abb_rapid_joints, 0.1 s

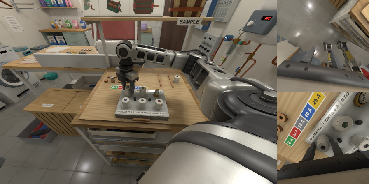R joints 76 56 -70 105 85 -100 127, 437 -263 80, 0 0 -100, -99 -17 0, 48. L joints 115 53 -104 121 -74 88 -132, 363 191 143, 0 0 -100, -32 -95 0, 50. Torso joints 414. Base. Head -40 41. Camera 104 -54 405, 57 -48 -66, -64 -76 0
T_ROB_R: MoveAbsJ [76.2,55.8,-70.2,104.5,84.7,-99.9,127.4], vmax, fine, tool0;
T_ROB_R: g_MoveTo 48.3;
T_ROB_L: MoveAbsJ [115.3,52.6,-103.9,121.0,-73.7,87.9,-132.3], vmax, fine, tool0;
T_ROB_L: g_MoveTo 50.4;
Set_torso [413.9];
Set_base [0.0,0.0,0.0];
Set_head [-40.2,41.4];

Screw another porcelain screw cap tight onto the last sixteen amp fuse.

T_ROB_R: MoveAbsJ [76.6,55.8,-71.1,104.5,84.7,-99.4,98.4], vmax, fine, tool0;
T_ROB_L: MoveAbsJ [115.0,52.6,-104.1,121.0,-74.0,87.6,-132.3], vmax, fine, tool0;
Set_torso [415.9];
